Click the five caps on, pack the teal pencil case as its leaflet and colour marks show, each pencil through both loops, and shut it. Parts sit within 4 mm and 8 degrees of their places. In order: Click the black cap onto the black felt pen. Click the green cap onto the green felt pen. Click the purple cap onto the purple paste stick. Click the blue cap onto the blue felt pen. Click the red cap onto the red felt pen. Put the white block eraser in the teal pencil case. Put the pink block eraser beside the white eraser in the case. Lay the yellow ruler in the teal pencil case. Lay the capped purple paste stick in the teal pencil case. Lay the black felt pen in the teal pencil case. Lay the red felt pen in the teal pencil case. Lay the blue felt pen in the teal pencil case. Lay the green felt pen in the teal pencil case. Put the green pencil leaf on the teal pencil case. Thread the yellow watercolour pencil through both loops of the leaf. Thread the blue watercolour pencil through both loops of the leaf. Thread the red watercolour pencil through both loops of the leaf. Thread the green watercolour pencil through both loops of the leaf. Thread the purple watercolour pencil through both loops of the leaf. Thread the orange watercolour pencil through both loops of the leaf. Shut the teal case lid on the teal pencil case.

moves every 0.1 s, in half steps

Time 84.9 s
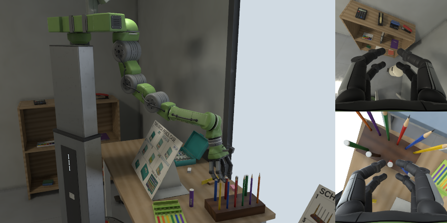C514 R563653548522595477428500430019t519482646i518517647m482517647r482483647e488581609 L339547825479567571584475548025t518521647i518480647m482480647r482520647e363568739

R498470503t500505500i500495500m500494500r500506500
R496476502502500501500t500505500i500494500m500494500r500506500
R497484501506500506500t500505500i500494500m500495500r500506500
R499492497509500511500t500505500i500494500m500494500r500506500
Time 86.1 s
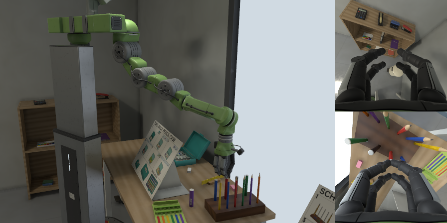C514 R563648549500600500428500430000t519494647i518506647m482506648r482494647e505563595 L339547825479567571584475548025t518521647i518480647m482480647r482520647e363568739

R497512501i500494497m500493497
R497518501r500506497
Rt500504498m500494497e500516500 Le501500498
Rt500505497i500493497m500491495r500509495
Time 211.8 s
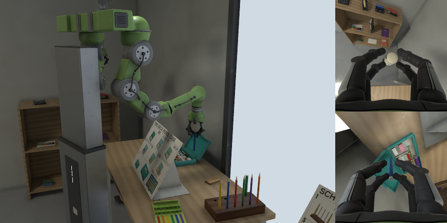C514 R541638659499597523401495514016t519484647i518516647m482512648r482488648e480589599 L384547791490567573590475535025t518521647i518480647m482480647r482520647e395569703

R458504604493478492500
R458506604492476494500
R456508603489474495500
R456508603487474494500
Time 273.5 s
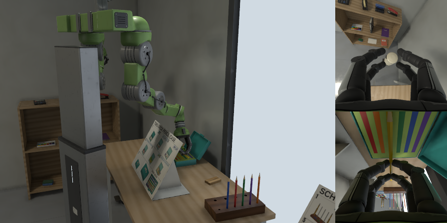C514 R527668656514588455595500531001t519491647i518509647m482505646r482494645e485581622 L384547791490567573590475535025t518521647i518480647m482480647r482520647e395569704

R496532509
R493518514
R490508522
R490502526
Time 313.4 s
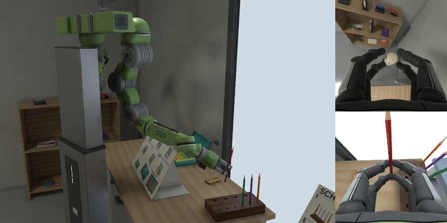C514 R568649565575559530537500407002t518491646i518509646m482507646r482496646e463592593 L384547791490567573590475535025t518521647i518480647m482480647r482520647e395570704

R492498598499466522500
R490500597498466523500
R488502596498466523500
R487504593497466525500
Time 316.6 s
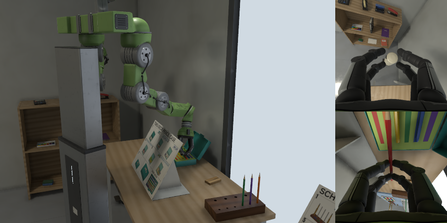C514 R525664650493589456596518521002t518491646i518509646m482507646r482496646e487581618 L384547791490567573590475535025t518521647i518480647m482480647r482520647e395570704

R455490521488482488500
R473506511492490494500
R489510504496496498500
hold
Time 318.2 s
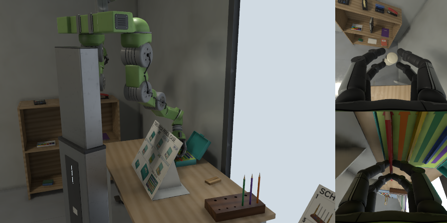C514 R518672656502586449595514528002t518491646i518509646m482507646r482496646e485583626 L384547791490567573590475535025t518521647i518480647m482480647r482520647e395569704

R491500524
R492498523t500510495i500486494
R493498514
hold
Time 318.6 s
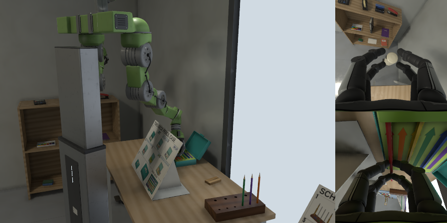C514 R516672661503586450595514528002t518492646i518509646m482507646r482496646e486582630 L384547791490567573590475535025t518521647i518480647m482480647r482520647e395569704

hold
hold
hold
Rt500508497i500489496m500490496r500510495
Rt500503499i500496499m500497499r500504499
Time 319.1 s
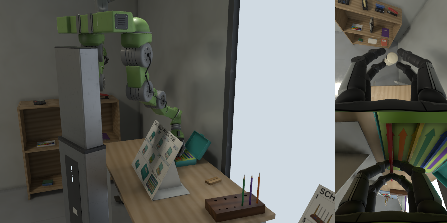C514 R516672661502586450595514528002t518492646i518509646m482507646r482496646e486582630 L384547791490567573590475535025t518521647i518480647m482480647r482520647e395569704

Rt500499500i500501500m500501500r500499500
Rt500499500m500501500r500499500
Rt500498499i500501499m500501499r500498499
Rt500498499i500502499m500502499r500498499
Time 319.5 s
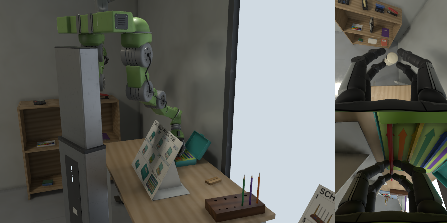C514 R516672661502586450595514528006t518490646i518511647m482509646r482494646e486582630 L384547791490567573590475535025t518521647i518480647m482480647r482520647e395569704

Rt500498500m500502500r500498500
Rm500502500r500497500
Ri500500501m500503501r500495501
Ri500500501
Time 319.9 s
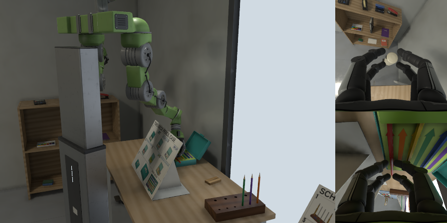C514 R516672661502586450595514528009t518488646i518513646m482511646r482490646e486582630 L384547791490567573590475535025t518521647i518480647m482480647r482520647e395569704

hold
Rt500499500r500498500
hold
hold
R506494478503500499500t500504500i500495500m500496500r500504500
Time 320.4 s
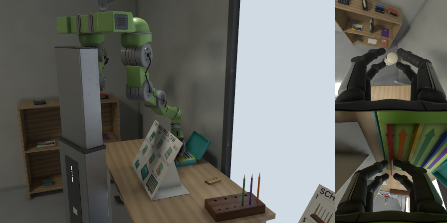C514 R516672661503587450595513528010t518487646i518513647m482512646r482487646e486582630 L384547791490567573590475535025t518521647i518480647m482480647r482520647e395569704

R513488458507500499500
R519490436510500498500t500504500i500494500m500495500r500504500
R522494426512500497500t500504500i500494499m500495500r500505500
R521498422512498497500t500504500m500495500r500505500
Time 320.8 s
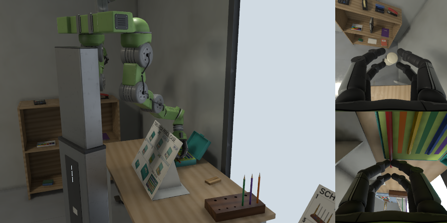C514 R520670648504590457595510529000t518492647i518506647m482507647r482492647e482584616 L384547791490567573590475535025t518521647i518480647m482480647r482520647e395569704

R520500425512498497500t500504500i500497500
R517508441510498498500t500504499i500494498m500494498r500505498
R511516463t500504498i500492497m500493497r500506497
R502514490503500499500t500504498
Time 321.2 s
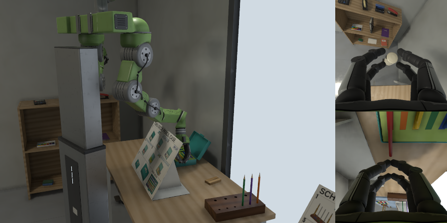C514 R523673638505593462595507531000t518493647i518506647m482506647r482493647e478586604 L384547791490567573590475535025t518521647i518480647m482480647r482520647e395569704

R496506509
R494500522
R493498525
R491498529t500506497i500491496m500492496r500508496
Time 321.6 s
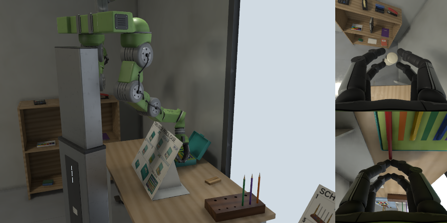C514 R522673643505593463595507530000t518493647i518505647m482506647r482493647e478586606 L384547791490567573590475535025t518521647i518480647m482480647r482520647e395569704

R489498528t500510496i500485493m500486494r500514494
R491500524t500511495i500483492m500484492r500516493
R492500521
R494500517t500509496i500486493m500487494r500513494
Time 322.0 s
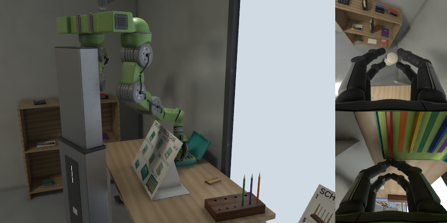C514 R520673648505593463595507530000t518494647i518505647m482505647r482494647e480586610 L384547791490567573590475535025t518521647i518480647m482480647r482520647e395569704

R494498517t500506497i500491495m500491496r500509496
R494498517i500490495m500490496
R493500514i500491496m500492496r500508496
R496500509i500490496m500491496r500509496
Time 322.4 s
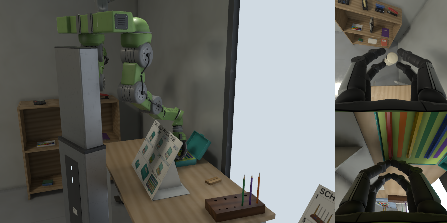C514 R519673652505593463595507530000t518494647i518505647m482505647r482494647e480585613 L384547791490567573590475535025t518521647i518480647m482480647r482520647e395569704

R497498501t500507497i500489495m500490495r500510495
R502488496t500505498i500492497m500492497r500508497
R503478495i500491496m500492496
R500480496t500507497i500489495m500490495r500510495
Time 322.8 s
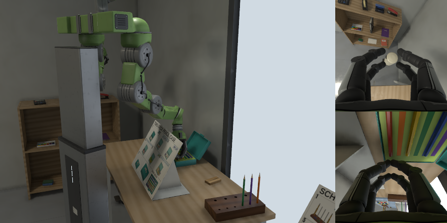C514 R519670652505593463595507530000t518493647i518505647m482505647r482494647e480585613 L384547791490567573590475535025t518521647i518480647m482480647r482520647e395569704

R500492496t500508496i500488494m500488494r500512494
Rt500509496i500486494m500487494r500513494
Rt500510495i500485492m500486493r500514493
Rt500511495i500484492m500484492r500516492
Rt500508497i500488494m500488495r500512495
Rt500503499i500495498m500495498r500505498
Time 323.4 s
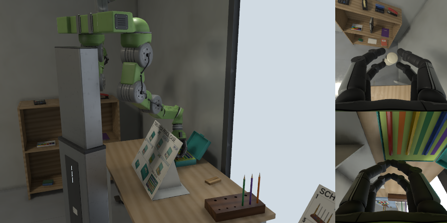C514 R519670652505593463595507530000t518493647i518505647m482505647r482494647e480584612 L384547791490567573590475535025t518521647i518480647m482480647r482520647e395569704

Rm500496498r500504498
R500496496t500502498i500495498
R505482494502502501500t500499498i500500498m500500498r500500498
R515468487506506501500t500493499i500508499m500508499r500493499
R536478471513514500500t500489500i500513500m500513500r500488500
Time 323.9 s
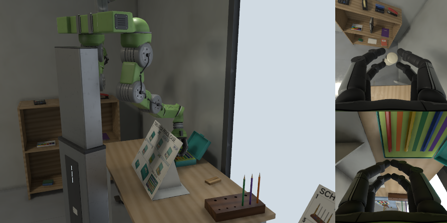C514 R521667651504593464595507529000t518491646i518507646m482507646r482492646e480583611 L384547791490567573590475535025t518521647i518480647m482480647r482520647e395569704

R556496456520522500500i500512501
R566502449524528500500m500507501
R567498452527528499500
R564492453528528498500i500501500r500500501
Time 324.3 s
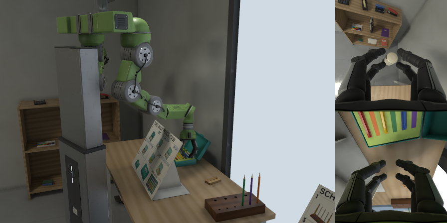C514 R533666643499598480599504512021t518481646i518518647m482518647r482481646e481584603 L384547791490567573590475535025t518521647i518480647m482480647r482520647e395569704

R562488454528528498500t500501500r500501500
R561482456527528495500i500499500m500499500
R561478456526526492500
R559474455527526490500
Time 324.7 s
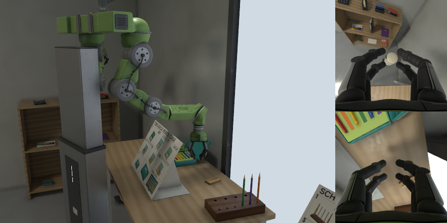C514 R546663634499600499600501493020t518482646i518518647m482518647r482482646e481584597 L384547791490567573590475535025t518521647i518480647m482480647r482520647e395569704

R558472452526526488500
R559470450526526488500
R558468448525526485500
R557466445525526485500
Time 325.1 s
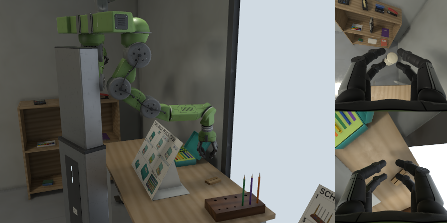C514 R558657625509598517597496475019t518482646i518518647m482518647r482482646e479584593 L384547791490567573590475535025t518521647i518480647m482480647r482520647e395569704

R554466441523526484500
R553464439522526482500
R550464435522526482500
R548464432521526479500
